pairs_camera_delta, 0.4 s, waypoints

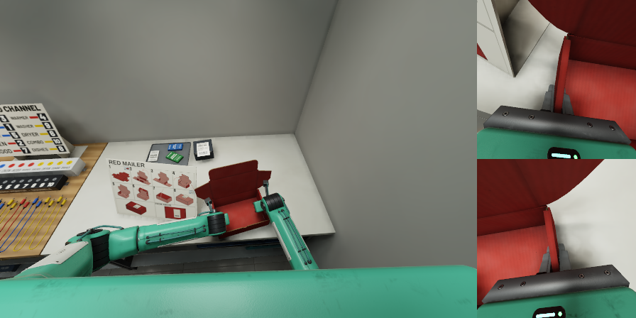R 118 236 884, -9 28 96, 96 -23 16, 11. L -110 299 836, -13 28 95, 97 -18 18, 10. Base. Head -2 49. Camera 851, 0 -65 -76

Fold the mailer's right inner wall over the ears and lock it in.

R: position x=+0 y=+5 z=+11 rotation rx=+2.4 ry=+0.2 rz=+0.0 grip=-3 | L: position x=-1 y=+10 z=+9 rotation rx=+1.7 ry=-0.5 rz=+0.9 grip=-1 | base forward=+0 left=+0 turn_left=+0.0 | head pan=+0.1 tilt=+0.0
